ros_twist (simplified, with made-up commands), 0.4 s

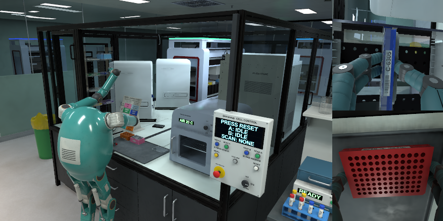R 389 86 22, 4 -1 -100, 33 94 1, 123, tips 0 -71 145, 12 70 147, -12 70 147. L 674 246 651, 64 76 -11, -4 -11 -99, 11, tips 0 14 145, 12 -14 147, -12 -15 147. Base. Camera -1442 -1201 938, 90 35 -26, 37 -93 1

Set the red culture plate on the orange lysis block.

right_twist: {linear: {x: 0.002, y: 0.000, z: 0.015}, angular: {x: 0.00, y: 0.00, z: 0.00}}
right_gripper: {position: 0.106}
right_thumb: {thumb_x: 0.000, thumb_y: 0.045, thumb_z: 0.012}
right_index: {index_x: 0.000, index_y: -0.034, index_z: 0.009}
right_middle: {middle_x: 0.000, middle_y: -0.033, middle_z: 0.010}
left_twist: {linear: {x: -0.001, y: 0.000, z: 0.001}, angular: {x: 0.00, y: 0.00, z: 0.00}}
left_gripper: {position: 0.001}
left_thumb: {thumb_x: 0.000, thumb_y: 0.000, thumb_z: 0.000}
left_index: {index_x: 0.000, index_y: 0.000, index_z: 0.000}
left_middle: {middle_x: 0.000, middle_y: 0.000, middle_z: 0.000}
cmd_vel: {linear: {x: 0.000, y: 0.000}, angular: {z: 0.000}}
